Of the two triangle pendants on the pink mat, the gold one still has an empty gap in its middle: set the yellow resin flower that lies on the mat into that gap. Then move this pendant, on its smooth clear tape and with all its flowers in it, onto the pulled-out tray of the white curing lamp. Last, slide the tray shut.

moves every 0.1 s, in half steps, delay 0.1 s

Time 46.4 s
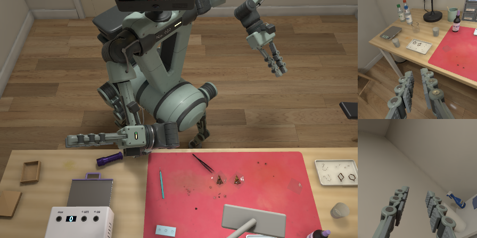C556 R439651339411464472456583535034e461745388 L589696437553557437424500435016e602665547

hold
R502492501499498494500
R503484502498494489500
R509478504497490483500
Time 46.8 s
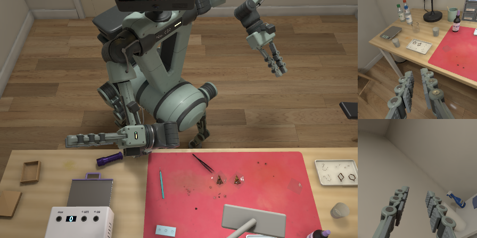C556 R440651338411465472457583534034e463745387 L589696437553557437424500435016e602665547

R513476502500486480500
R524478498503482480500
R535484493507478480500
R551496488511474485500
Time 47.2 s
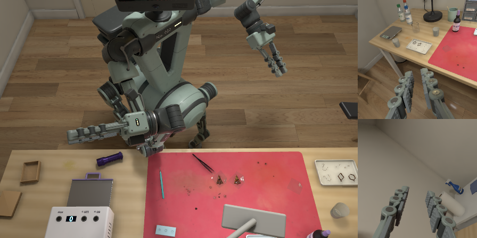C556 R444646339410480460467589530034e478735386 L589696437553557437424500435016e602665547

R563506484514472491500
R571516485516472495500
R573522484518472499500e542498528
R578528485520472500500e536502529
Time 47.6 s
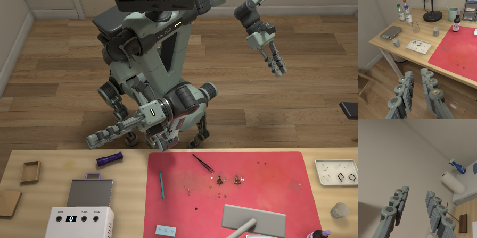C556 R456647336418491443467589533034e487733390 L589696437553557437424500435016e602665547

R579532486519472501500e534508535
R584536490519472504500e532510538
R582542493521474505500e528514540
R584546494521474508500e525514541
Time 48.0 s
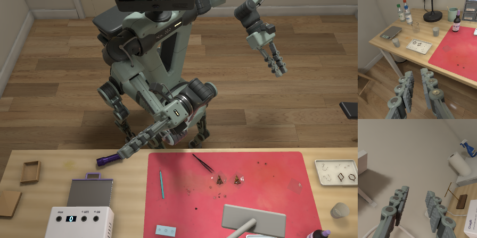C556 R474654333432499427458583538034e495734397 L590696437553557437424500435016e602665547

R584546497521472508500e522514541
R582548500521474508500e518516540
R580552506520474510500e515518541
R578556508519474511500
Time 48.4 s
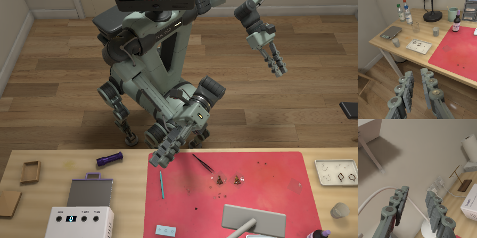C556 R492664333448508415445573541034e499738406 L589696437553557437424500435016e602665547

R580558509519474511500
R578560512521476513500
R575562516521476513500
R573564519519476514500e492520521
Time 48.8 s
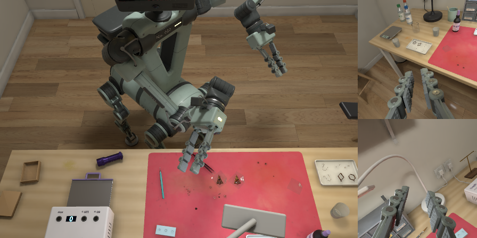C556 R511678335465518408430560538034e502743418 L590696437553557437424500435016e602665547

R569566524519476514500e481522506
R567570524521476515500e487520515
R565570526521476515500
R562572528518476516500
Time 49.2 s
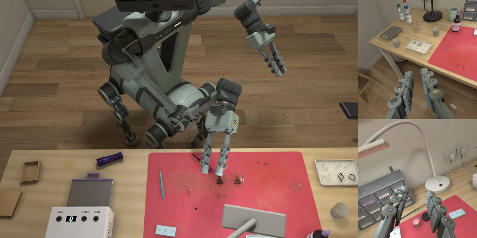C556 R527693341480529407417545532034e500747422 L589696437553557437424500435016e602665547

R558574530518476516500
R554578532519478519500e490522535
R551580535519478519500e479522512
R547582534519478519500e472522502
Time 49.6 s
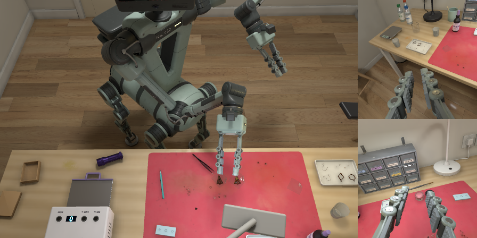C556 R539710348491540409407530522034e497752429 L589696437553557437424500435016e602665547

R542584534519478519500e475522511
R535586533516478519500e478522523
R528586533515480521500e477524528
R522578531513482519500e479518522
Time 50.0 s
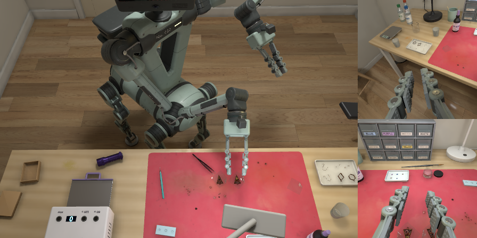C556 R548729355499550413401513509034e491757433 L589696437553557437424500435016e602665547

R518568526513484517500e483514517
R513552519511488513500
R511538513507492508500
R505518506502496504500
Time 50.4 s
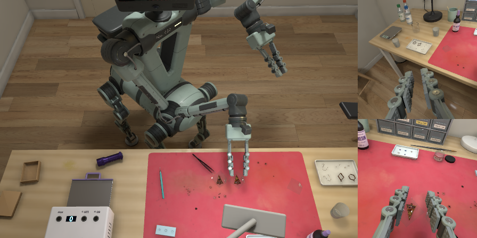C556 R551741360501556417400502500034e488760436 L589696437553557437424500435016e602665547

hold
hold
hold
Re498500489
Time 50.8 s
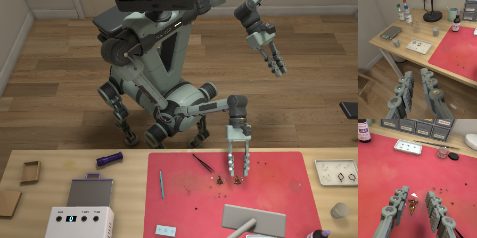C556 R552744361501557418400500498034e488760436 L589696437553557437424500435016e602665547

Re491500471
Re487498461
R501504498e485496459
R502514494e483500465
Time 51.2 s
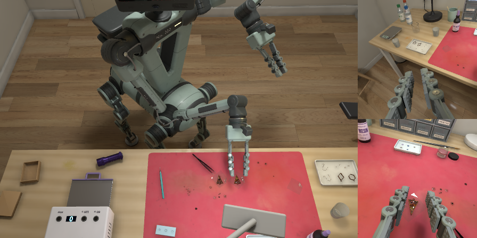C556 R552744361501557418400500498034e485760429 L589696437553557437424500435016e602665547

R500522490e484504478
R501526488502498501500
R502526487
R501526488
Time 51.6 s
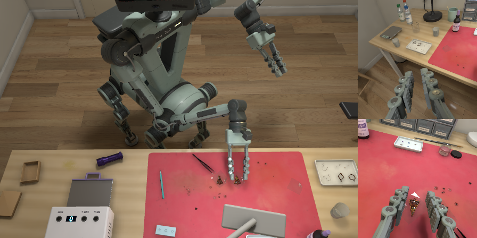C556 R552749358501557418400499498034e482761426 L589696437553557437424500435016e602665547

R500522490
R501514496
R501510498
R500508500
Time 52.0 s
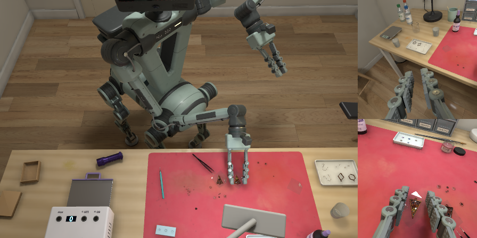C556 R552753357502557418400499498034e481761427 L589696437553557437424500435016e602665547

R500508500
hold
R500502500
hold
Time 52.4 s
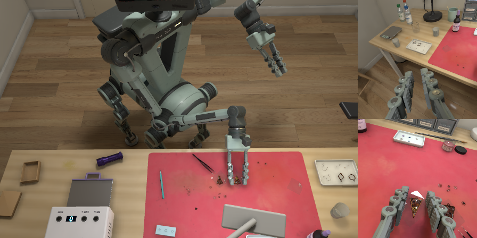C556 R552754357502557418400500498034e481762427 L589696437553557437424500435016e602665547

hold
R498502499
R498504499
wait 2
R500502500
R501498498
